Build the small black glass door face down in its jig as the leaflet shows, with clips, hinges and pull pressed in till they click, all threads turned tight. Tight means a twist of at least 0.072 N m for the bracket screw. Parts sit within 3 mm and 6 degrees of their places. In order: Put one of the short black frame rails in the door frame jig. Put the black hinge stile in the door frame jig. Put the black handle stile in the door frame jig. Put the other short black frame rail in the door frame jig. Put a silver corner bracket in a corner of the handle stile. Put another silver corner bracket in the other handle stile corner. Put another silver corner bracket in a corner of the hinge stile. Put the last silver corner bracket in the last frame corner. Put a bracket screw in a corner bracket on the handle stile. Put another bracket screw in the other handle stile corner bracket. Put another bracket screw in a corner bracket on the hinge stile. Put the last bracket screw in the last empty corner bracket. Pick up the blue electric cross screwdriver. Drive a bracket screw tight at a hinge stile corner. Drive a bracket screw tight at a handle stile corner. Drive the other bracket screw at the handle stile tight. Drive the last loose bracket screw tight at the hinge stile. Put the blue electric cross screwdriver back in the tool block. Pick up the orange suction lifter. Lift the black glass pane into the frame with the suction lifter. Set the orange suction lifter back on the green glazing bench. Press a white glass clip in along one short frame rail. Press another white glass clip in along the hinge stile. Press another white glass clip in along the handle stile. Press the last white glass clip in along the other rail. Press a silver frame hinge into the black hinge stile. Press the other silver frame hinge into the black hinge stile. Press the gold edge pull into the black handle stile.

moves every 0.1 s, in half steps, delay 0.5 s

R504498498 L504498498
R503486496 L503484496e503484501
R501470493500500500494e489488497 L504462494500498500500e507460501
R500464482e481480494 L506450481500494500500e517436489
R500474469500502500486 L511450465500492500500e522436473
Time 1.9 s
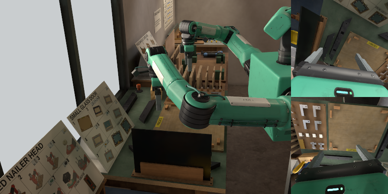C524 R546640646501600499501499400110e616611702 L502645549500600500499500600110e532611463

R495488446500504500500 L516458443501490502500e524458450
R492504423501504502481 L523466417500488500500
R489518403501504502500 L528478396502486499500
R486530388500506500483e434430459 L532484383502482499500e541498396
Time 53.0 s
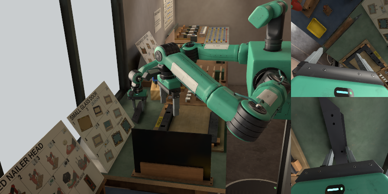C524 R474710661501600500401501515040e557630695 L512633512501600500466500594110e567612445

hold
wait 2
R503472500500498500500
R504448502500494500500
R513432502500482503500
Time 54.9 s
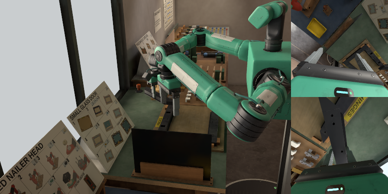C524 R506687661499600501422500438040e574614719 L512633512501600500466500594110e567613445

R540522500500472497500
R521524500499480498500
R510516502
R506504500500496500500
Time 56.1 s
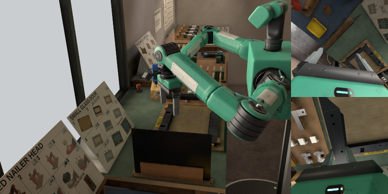C524 R535689661500600500477500403040e591615733 L512633512501600500466500594110e567612445

B475500499
hold
hold
hold
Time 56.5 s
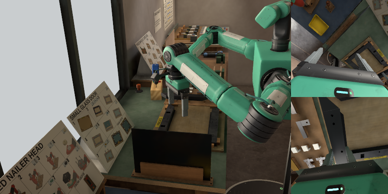C524 R546689658500600500477500403040e600615731 L523633509501600500466500594110e576613443

hold
hold
hold
hold
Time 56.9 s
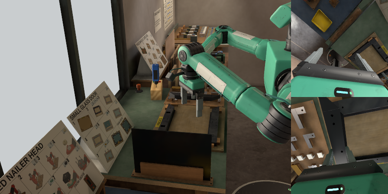C524 R554689656500600500476500403040e610615728 L531633508501600500466500594110e586612441

hold
hold
hold
R504520499
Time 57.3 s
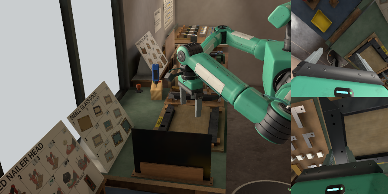C524 R555688656500600500476500403040e610615729 L532633507500600500466500594110e586613440

R504542499
R503550500
R501536502
R501520502
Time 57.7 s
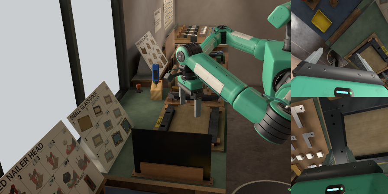C524 R555689656500600500476500403040e610615728 L531633507501600500466500594110e586612440

hold
hold
hold
hold
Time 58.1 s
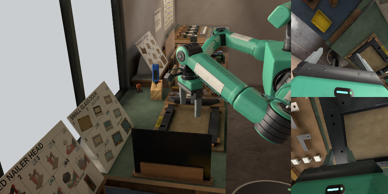C524 R555697656500600500476500403040e609618728 L531633507501600500466500594110e586612440

R503498500
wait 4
R503500500
R502504499
R502508499499500498500
R503510500
R503510500
R503510500
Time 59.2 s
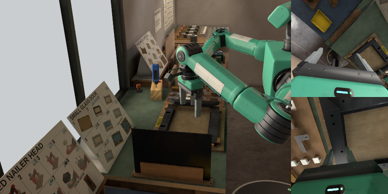C524 R555699656500600500476500403040e609620728 L531633507501600500466500594110e586612440

R503510500
R501510502
R501510502
R501510502
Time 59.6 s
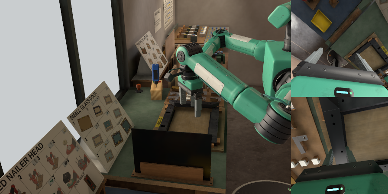C524 R555701656501600499476500403040e608621728 L531633507501600500466500594110e586612440

R502510499
R502508499
R503508500
R501506502
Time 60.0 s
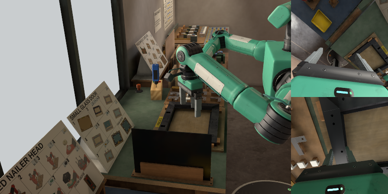C524 R555703656501600499476500403040e608622728 L531633507501600500466500594110e586612440

hold
hold
R503502500500500500514
hold
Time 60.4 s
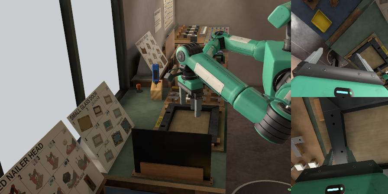C524 R555706656501600499476500403040e608623727 L531633507501600500466500594110e586612440

hold
hold
hold
R503480503
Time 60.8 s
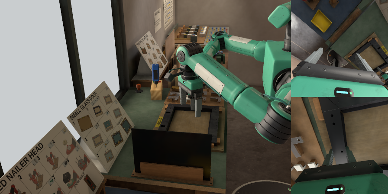C524 R555706656501600500476500403040e607624727 L531633507501600500466500594110e586612440

R503456503e505474503
R505440509500500500497
R510440520
R521450542500500500496
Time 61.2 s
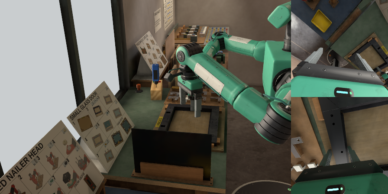C524 R555707656501600500476500403054e607624727 L531633507501600500466500594110e586612440

R529454563500500500489
R537460585
R543468601500500500496
R542482599e597500540
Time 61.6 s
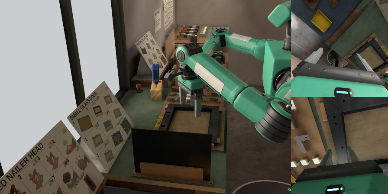C524 R556696658501600500476500403051e611618729 L531633507501600500466500594110e586612440

R537494585
R526508560
R516522539
R509532519
